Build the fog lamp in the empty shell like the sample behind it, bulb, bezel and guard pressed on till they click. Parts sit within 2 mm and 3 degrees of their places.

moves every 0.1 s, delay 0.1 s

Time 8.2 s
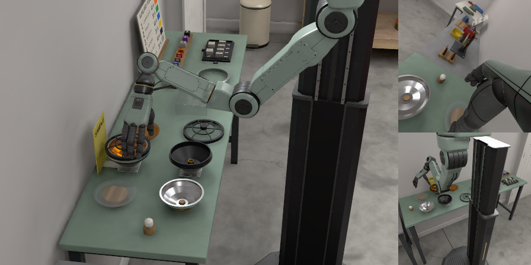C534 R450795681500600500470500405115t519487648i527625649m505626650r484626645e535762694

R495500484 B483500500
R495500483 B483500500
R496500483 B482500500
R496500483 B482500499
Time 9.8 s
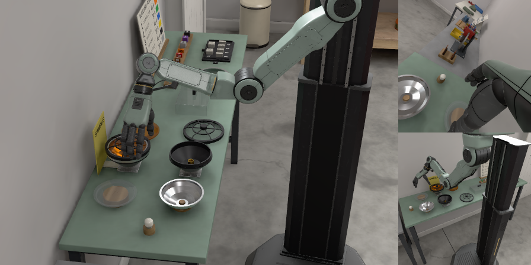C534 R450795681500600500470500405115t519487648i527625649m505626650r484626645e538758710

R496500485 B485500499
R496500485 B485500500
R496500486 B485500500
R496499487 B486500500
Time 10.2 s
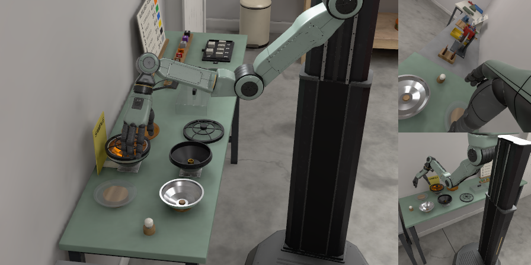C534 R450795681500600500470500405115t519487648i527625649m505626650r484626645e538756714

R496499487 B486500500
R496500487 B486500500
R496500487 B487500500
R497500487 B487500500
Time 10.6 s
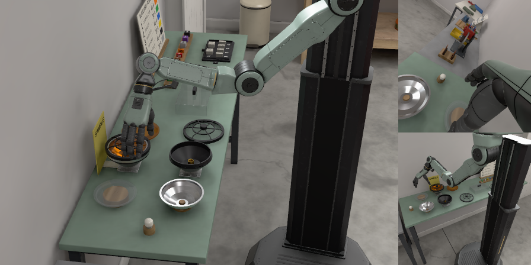C534 R450795681500600500470500405115t519487648i527625649m505626650r484626645e539755717

R497500488 B488500500
R497499489 B488500500
R497499489 B489500500
R497500490 B489500500
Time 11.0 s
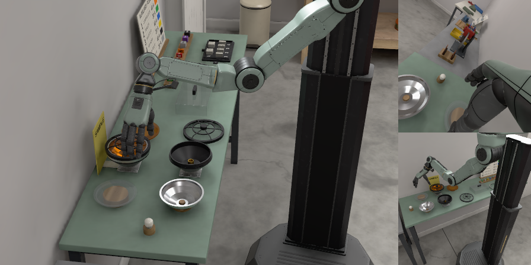C534 R450795681500600500470500405115t519487648i527625649m505626650r484626645e539753720

R497500490 B490500500
R497500491 B490500499
R497500491 B491500499
R498500492 B491500500
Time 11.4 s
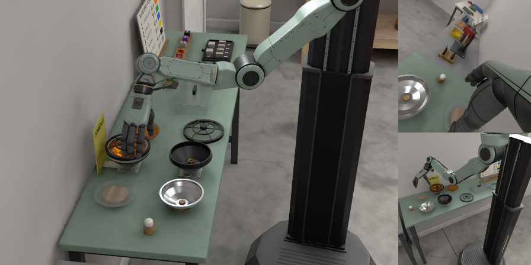C534 R450795681500600500470500405115t519487648i527625649m505626650r484626645e539751722

R498500492 B492500500
R498500492 B492500500
R498499493 B493500500
R499500494 B494500500
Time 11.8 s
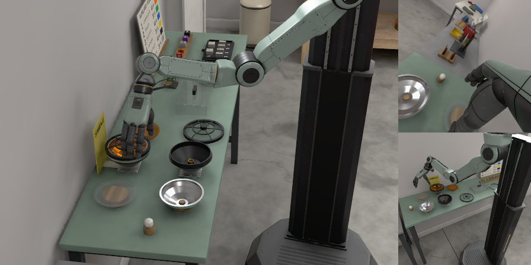C534 R450795681500600500469500405115t519487648i527625649m505626650r484626645e539750724

R499499495 B494500500
R498500495 B494500500
R498499495 B495500500
R499500496 B496500500
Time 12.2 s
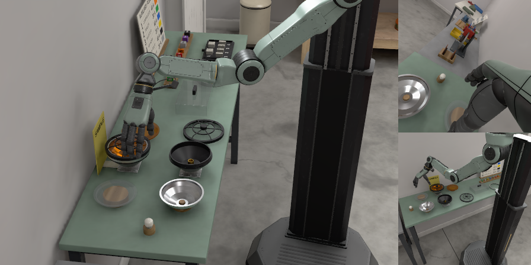C534 R450795682500600500469500405115t519487648i527625649m505626650r484626645e539748725

R500500497 B497500500
R500500497 B498500500
R500500497 B498500500
hold
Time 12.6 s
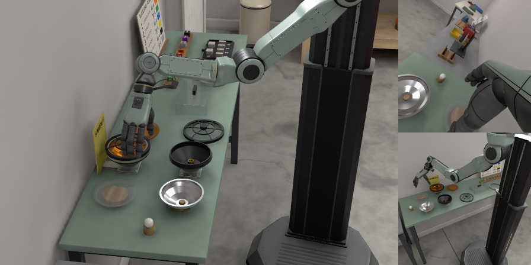C534 R450795682500600500469500405115t519487648i527625649m505626650r484626645e539748726

hold
R500500498
R501500495500499500500
R502500496 B499500498
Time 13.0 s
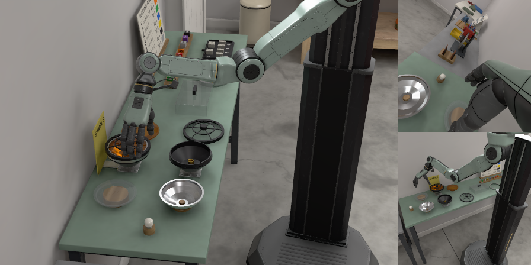C534 R450795681500600500469500405115t519487648i527625649m505626650r484626645e539748726

R502499498 B499500496
R502499499 B500500495
R502500497500499500500 B501500494
R502501494 B500500493
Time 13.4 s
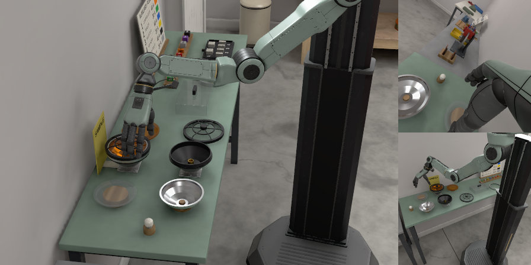C534 R450795682500600500469500405115t519487648i527625649m505626650r484626645e539748726

R503500492500499500500 B500500492
R504499492500499500500 B500500491
R505500492500498500500 B500500490
R505500490500498500500 B500500489
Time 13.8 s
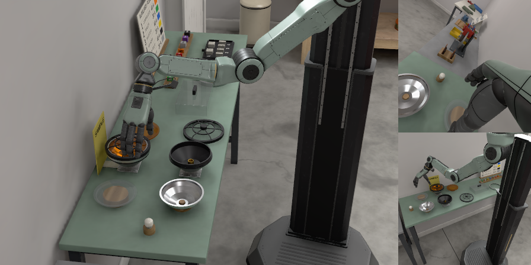C534 R450795683500600500469500405115t519487648i527625649m505626650r484626645e538748727

R506500488500498500500 B500500488
R506500487500498500500 B500500487
R507500486500498500500 B500500486
R507499485500497500500 B500500485
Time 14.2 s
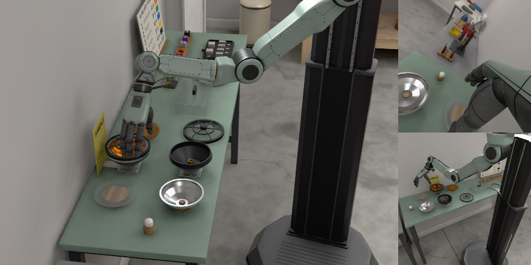C534 R449795684500600500468500405115t519487648i527625649m505626650r484626645e538749728

R507500484500497500500 B500500484
R508500482500497500500 B500500483
R509500480500497500500 B500500483
R509499480499497500500 B500500482
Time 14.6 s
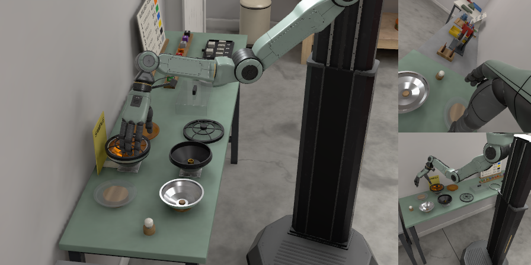C534 R449795685500600501468501405115t519487648i527625649m505626650r484626645e538749728

R510500479499496500500 B500500481
R510500479500496500500 B500500480
R510500478500497500500 B500500479
R511500477500496500500 B500500479
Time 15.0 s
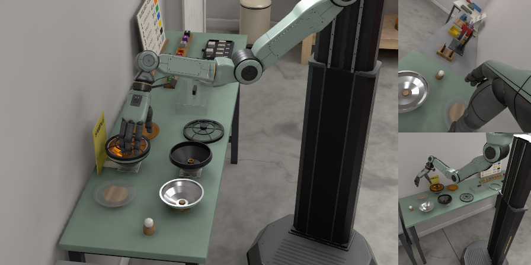C534 R448795686500600500468500405115t519487648i527625649m505626650r484626645e537750729

R511500476500496500500 B500500478
R511500474500496500500 B500500478
R512500474500496500500 B500500477
R512499473500495500500 B500500477
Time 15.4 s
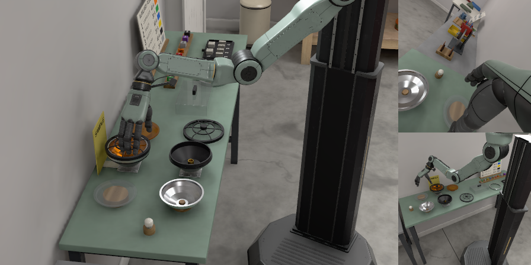C534 R448795687500600500467500406115t519487648i527625649m505626650r484626645e537751730

R512499473499495500500 B500500476
R512500473499496499500 B500500476
R513500472500496499500 B500500476
R513500471500495500500 B500500476
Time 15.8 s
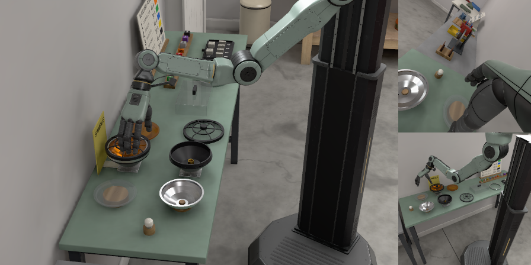C534 R448795687500600500466500406115t519487648i527625649m505626650r484626645e537752731

R513500471500495500500 B500500475
R514500471500495500500 B500500475
R513500471500495500500 B500500475
R513500470500495500500 B500500475
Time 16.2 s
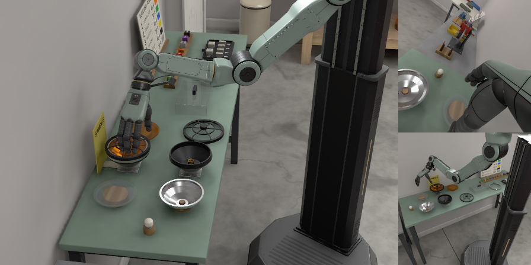C534 R448795688500600501466501406115t519487648i527625649m505626650r484626645e536753731

R514500470499495500500 B500500475
R514500470499495500500 B500500476
R513500470500495500500 B500500476
R513499471500495500500 B500500476
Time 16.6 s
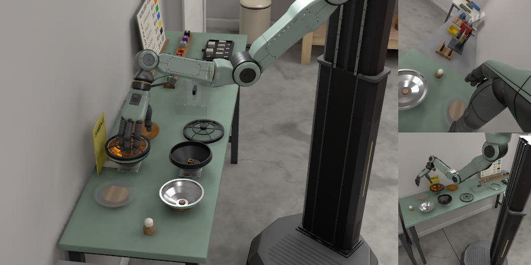C534 R448795687500600500466500406115t519487648i527625649m505626650r484626645e536754732

R513500472500495500500 B500500476
R513500472500495500500 B500500476
R513500471499496500500 B500500477
R512500472499496500500 B500500478
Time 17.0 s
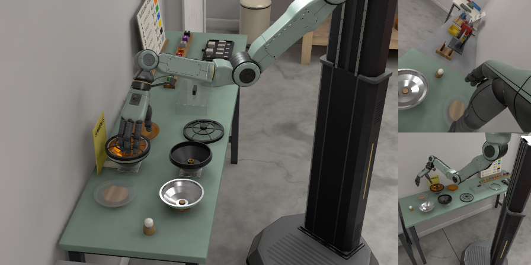C534 R448795687500600501467501406115t519487648i527625649m505626650r484626645e536754732

R513500472500495500500 B500500478
R512500473500495500500 B500500478
R512500474500496499500 B500500479
R512500474500496499500 B500500480
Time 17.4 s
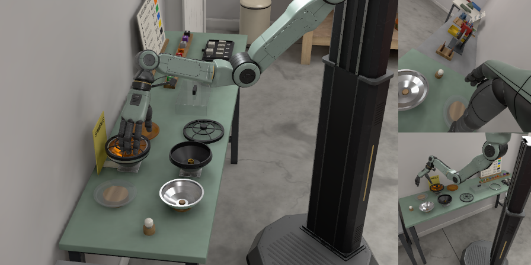C534 R448795687500600500467500406115t519487648i527625649m505626650r484626645e536755733

R511500474500496500500 B500500480
R511500476499496500500 B500500481
R511500477499496500500 B500500482
R510500477500496500500 B500500483
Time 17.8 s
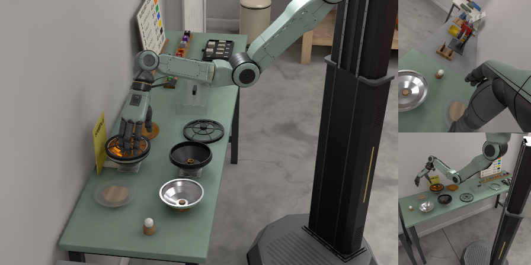C534 R448795686500600500467500406115t519487648i527625649m505626650r484626645e536755733

R510500478500496500500 B500500484
R509499479500496500500 B500500484
R509500480500497500500 B500500485
R508500482500497500500 B500500486
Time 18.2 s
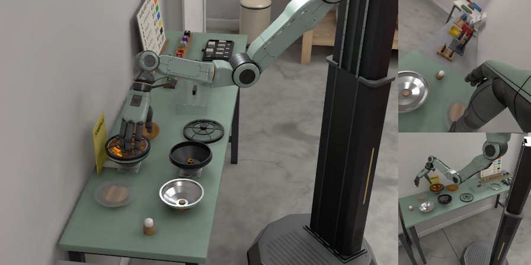C534 R449795685500600500468500405115t519487648i527625649m505626650r484626645e536756733

R508500482499497500500 B500500488
R508499483499497500500 B500500489
R508500485500498500500 B500500490
R506500486500498500500 B500500490
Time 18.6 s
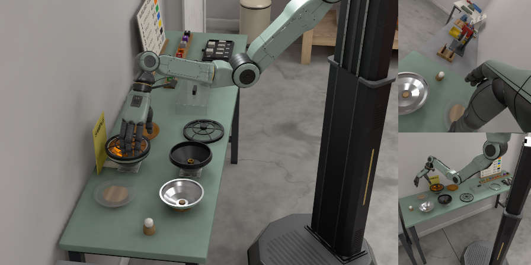C534 R449795684500600500469500405115t519487648i527625649m505626650r484626645e536756733

R505500488500498500500 B500500491
R505499489500498500500 B500500493
R505500490500498500500 B500500494
R504500491 B500500495
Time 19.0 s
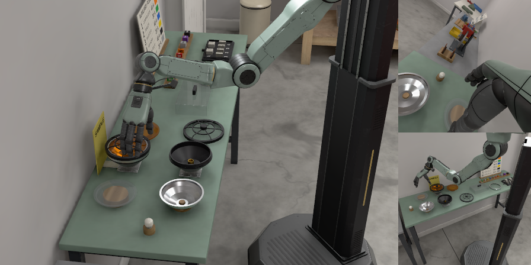C534 R450795683500600500469500405115t519487648i527625649m505626650r484626645e536756733

R503500493500499500500 B500500496
R503499494
R503499495500499500500 B500500499
R502500496
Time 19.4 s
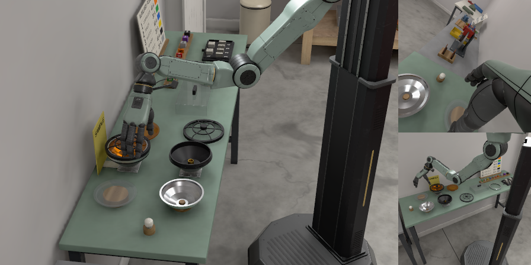C534 R450795682500600500469500405115t519487648i527625649m505626650r484626645e536756732

R501500497500499500500
R501500497
hold
hold
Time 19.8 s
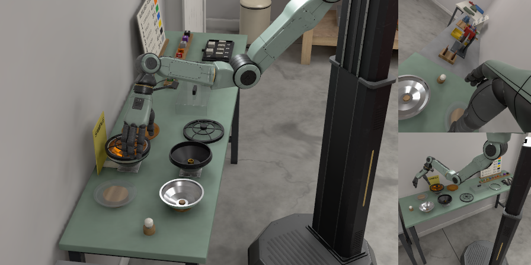C534 R451795680500600500470500404115t519487648i527625649m505626650r484626645e536756732

R500500501
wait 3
Rt500499500i500502500
Rt500492497i500510496m500505498r500502499
Rt499482491i500520488m500515491r500510494
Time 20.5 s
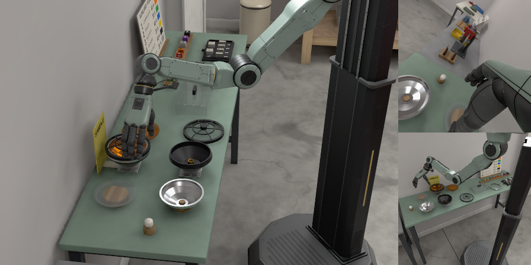C534 R451795680500600500470500404115t519487647i527626649m505626650r484626645e536756732

Rt500475484i500525482m500521485r500521486
Rt501477482i500521481m500520483r500523484
Rt498486487i500512487m500512489r500519484
Rt500494493m500510491
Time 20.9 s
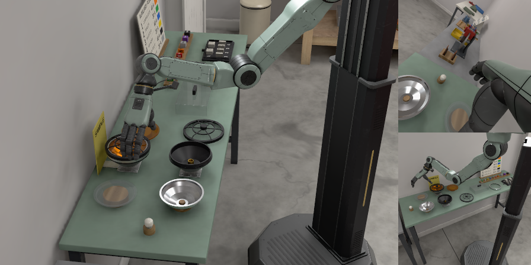C534 R451795680500600500470500404115t520462633i527650632m505646636r484645633e536756732

Rt500498497i500502498r500506494
hold
R500501500
R500506500e500506500
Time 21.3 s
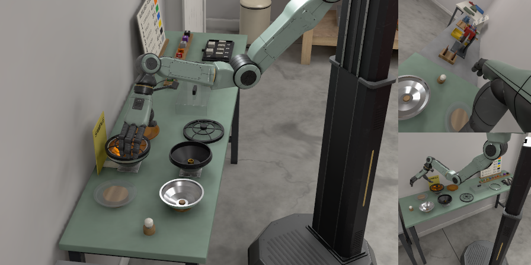C534 R451795680500600500470500404115t519456626i527655626m505655627r484656623e536756732

R500514500e500514500
R500520500e500520500
R500525500e501522500
R500526500e501522500
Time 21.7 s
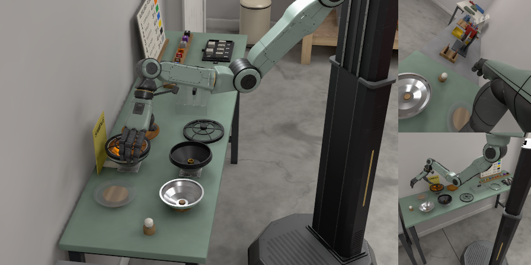C534 R451802680500600500470500404115t519456626i527656626m505656627r484657623e536764732

R500522500e500521500
R500520500e500521500
R500520500e500521500
R500521500e500521500
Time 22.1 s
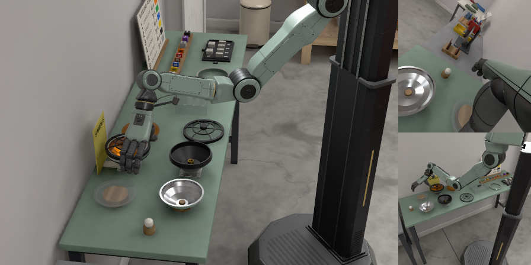C534 R451811680500600500470500404115t519456626i527655626m505656627r484657623e536771732

R500520500e500521500
R501520500e500521500
R501520500e500520500
R500516500e499519500
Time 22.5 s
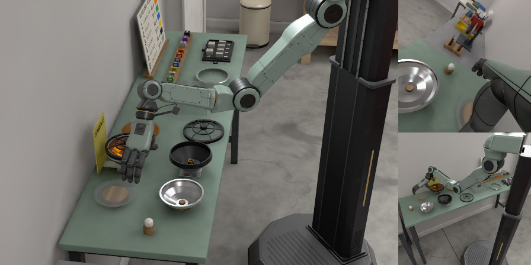C534 R451820680500600500470500404115t519456626i527655626m505656627r484657623e536780732

R500509500e499515500
hold
hold
hold
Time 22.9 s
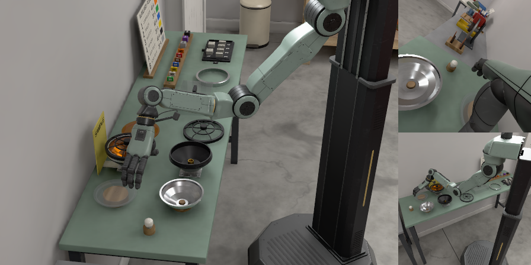C534 R451825680500600500470500404115t519456626i527655626m505656627r484657623e536787732

R500501500
hold
R506500498500503500500
R518499493500508500500
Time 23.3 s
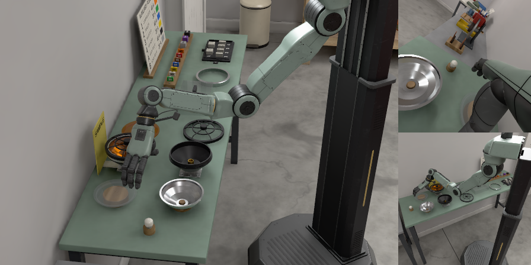C534 R451825680500600500470500404115t519456626i527655626m505656627r484657623e536786732

R527499490500513500500
R529499489499517501500
R526500490499518501500
R524500491499518500500
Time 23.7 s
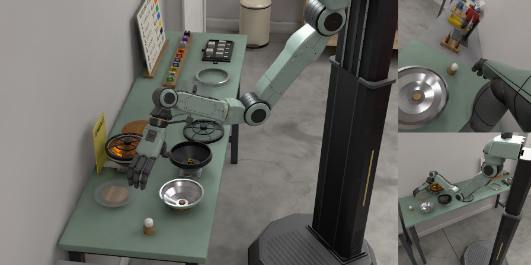C534 R460824676499600500453499412115t519456626i527655626m505656627r484657623e548795731

R522500491499519500500
R523500491500519500500
R524500491500519500500
R525502490500519500500
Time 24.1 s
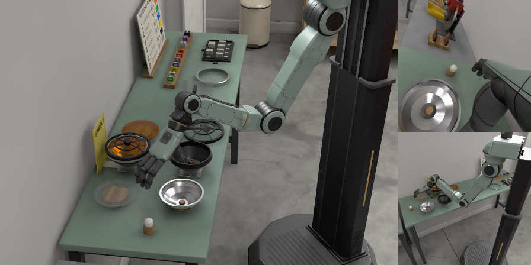C534 R471824672498600499430498429115t519456626i527655626m505656627r484657623e561803730

R524508491500517500500
R520516492500513500500
R514518495500508500500
R507510498
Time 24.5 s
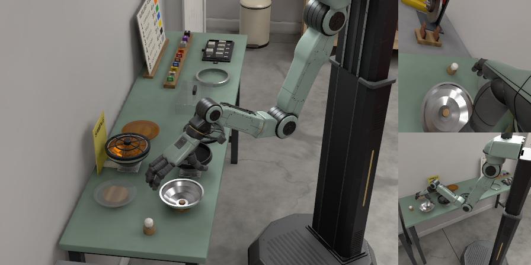C534 R481828668498600499414497449115t519456626i527655626m505656627r484657623e572807729

hold
R499500500500500500500
hold
hold
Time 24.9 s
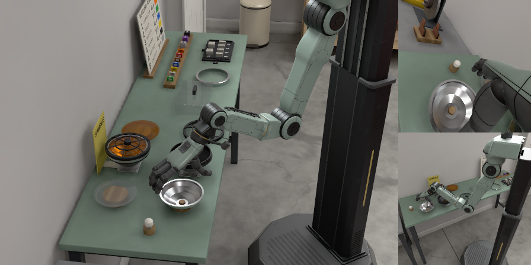C534 R482830668497600499412497452115t519456626i527655626m505656627r484657623e574808730

R501509500
R501518500
R500520501
R500517501
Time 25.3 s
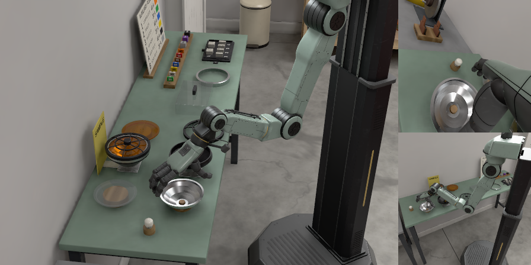C534 R483835668498600499412497452115t519456626i527655626m505656627r484657623e576809731

R500513500
R500508500
R500504500
hold
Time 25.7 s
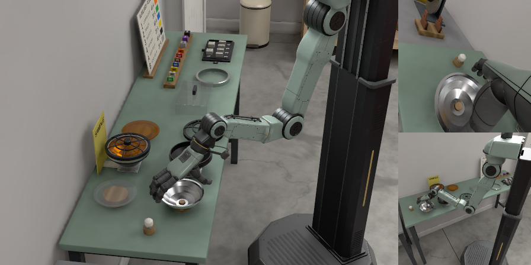C534 R482840668498600499412497452115t519456626i527655626m505656627r484657623e577810731

hold
hold
R500500500t500504503i500496504m500496504r500495504
R500501500t500507507i500492507m500493507r500492507
R500502500t500510509i500490509m500490509r500489510
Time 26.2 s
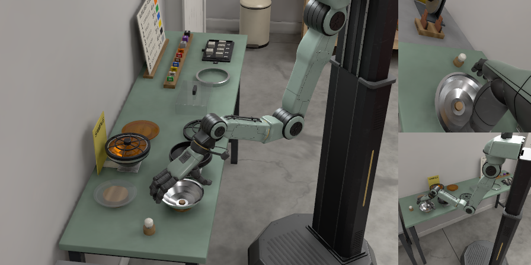C534 R482840668498600499412497452115t519459629i527652630m505652630r484652626e577810732

R500502500t500511509i500489509m500489509r500489510
Rt500511507i500489509m500489509r500489509
R500501500t500507506i500488509m500489509r500489508
Rt500502501i500498500m500499499r500496502
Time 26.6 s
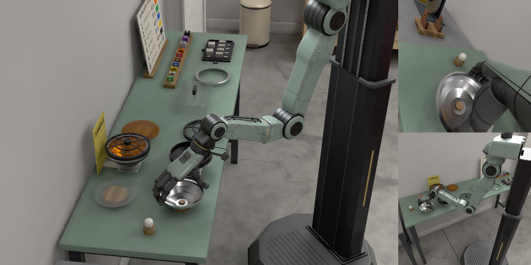C534 R482841668497600499412497452115t519468636i527642639m505642640r484640637e577810732

R500502500t500510504i499493501m500498498
R500502500500500500500t501522508i499488502m500496497
Rt501524510i499486505m500493501
Rt501522509i499481507m500489504r500500501
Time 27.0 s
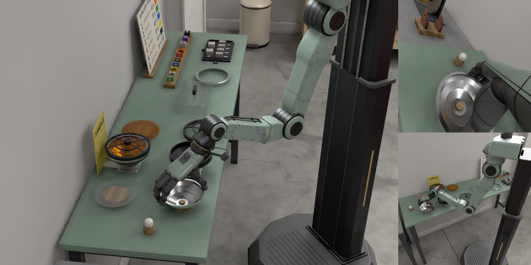C534 R482841668497600499412497452115t520473639i527639639m505640639r484638638e577810732

Rt500527508i499481508m501488505r500496503
Ri499480508r500495504
Rt499527508
Ri499479507r500494502
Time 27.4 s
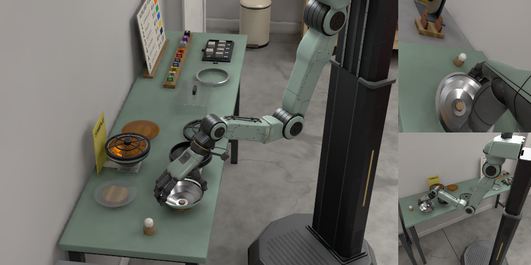C534 R482841668497600498412497452115t521475640i527639640m505639641r483636640e577810732

Rt498526508r501493502
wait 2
R500500500
R500498500
R500497500
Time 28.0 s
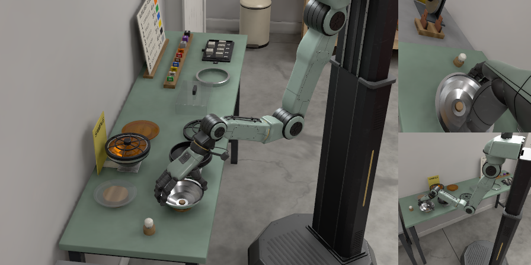C534 R482841668497600498412497452115t520474640i528638641m505638642r484635641e577810732

R500495500
R500494500
R500493500
R500491501t497526507i499481506
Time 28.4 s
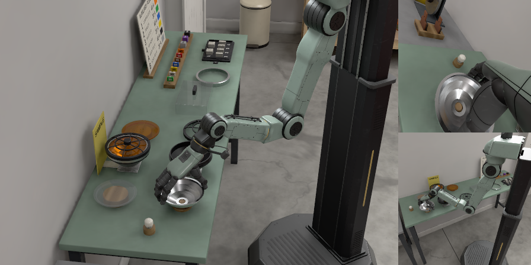C534 R482839668497600498412497452115t520474640i528638641m505638642r484635641e577809731

R500487502
R501478506500502500500
R502468513499503500500
R503465526499505500500
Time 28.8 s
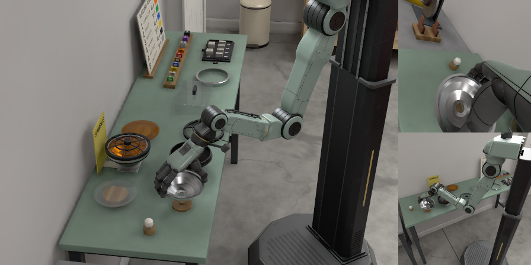C534 R483831669497600498411496454115t518474640i528637641m505636642r484634641e576809731

R505467537499506499500
R506473545499507499500t500526508r501494502
R506478548499508499500
R507483550499508499500
